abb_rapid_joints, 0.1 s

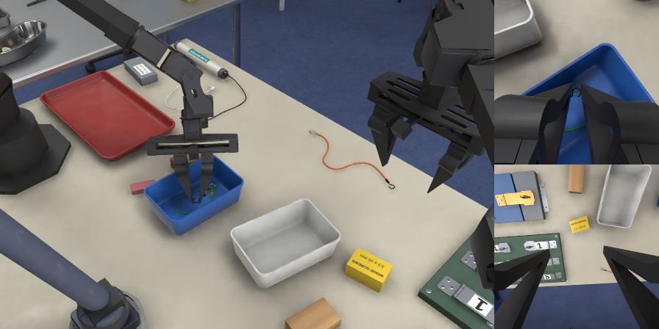R joints 42 12 74 1 95 43, 366 -189 223, -3 0 -100, 1 100 0, 66. L joints 51 15 111 35 53 80, 235 103 46, -30 -36 -88, -77 64 0, 10. Camera -96 -373 635, 51 54 -67, 73 -68 1
T_ROB_R: MoveAbsJ [42.1,12.1,74.5,0.9,94.9,42.9], vmax, fine, tool0;
T_ROB_R: g_MoveTo 66.0;
T_ROB_L: MoveAbsJ [51.2,14.6,111.5,34.9,53.2,80.2], vmax, fine, tool0;
T_ROB_L: g_MoveTo 10.4;

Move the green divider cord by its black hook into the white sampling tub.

T_ROB_L: MoveAbsJ [49.7,9.9,109.3,32.5,59.4,83.5], vmax, fine, tool0;
T_ROB_L: g_MoveTo 8.4;
